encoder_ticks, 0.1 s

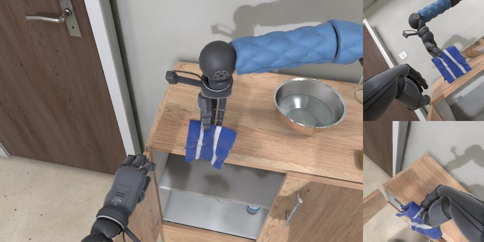R joints -15 133 39 102 109 -86 104, 549 -343 941, -15 33 -93, 36 -86 -36, 0, tips 16 46 120, 25 58 124, 6 58 123, -13 55 121. L joints 93 12 -84 80 -52 9 128, 624 -186 873, 20 -72 -67, -18 64 -75, 15, tips 17 -31 124, 25 -62 125, 6 -63 124, -14 -63 121. Torso joints 158. Camera 339 95 1513, 36 -55 -75, -85 -52 -2
1877,3557,2492,3213,3293,1065,3233,0,16,46,120,25,58,124,6,58,123,-13,55,121,3107,2185,1095,2960,1458,2155,3510,15,17,-31,124,25,-62,125,6,-63,124,-14,-63,121,158

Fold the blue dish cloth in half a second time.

1883,3560,2509,3245,3342,1067,3273,0,21,67,109,24,43,117,6,51,120,-13,55,121,3107,2185,1095,2960,1458,2155,3510,15,17,-31,124,25,-62,125,6,-62,124,-14,-63,121,158
